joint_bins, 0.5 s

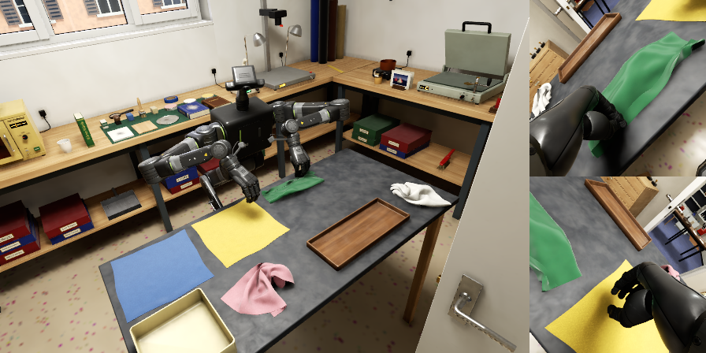R joints 99 70 -71 123 79 -75 34, 469 -251 78, 0 0 -100, 94 34 0, 18, tips 15 30 124, 21 63 125, 4 63 125, -13 64 122, -28 66 110. L joints 108 34 -91 134 60 -85 87, 409 46 19, 0 0 -100, -97 26 0, 0, tips 11 -52 121, 20 -43 123, 1 -52 127, -13 -47 122, -28 -49 109. Torso joints 175. Base. Camera 1363 -757 823, -71 46 -54, 58 81 -8

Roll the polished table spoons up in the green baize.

128 128 128 128 128 128 128 48 128 128 128 128 128 128 128 128 128 128 128 128 128 128 128 128 129 128 130 127 128 129 0 128 128 128 128 128 128 128 128 128 128 128 128 128 128 128 128 128 128 128
